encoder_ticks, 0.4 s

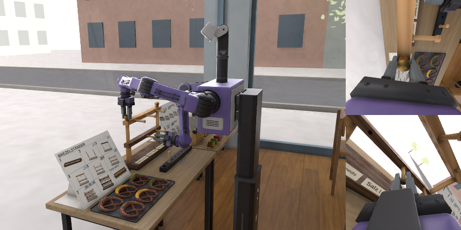R joints 90 6 22 104 -51 128 -129, 529 -134 149, 100 1 1, -1 -50 86, 17. L joints 107 10 69 55 82 103 -88, 618 65 330, 0 0 -100, -99 14 0, 33. Torso joints 826. Base. Camera -391 1601 792, 40 -88 -24, -91 -41 -1
3074,2113,2298,3231,1463,3500,584,17,3264,2156,2830,2679,2982,3216,1041,33,826,0,0,2048

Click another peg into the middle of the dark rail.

3071,2129,2314,3195,1491,3433,611,0,3264,2155,2830,2675,2982,3216,1040,0,826,0,0,2048
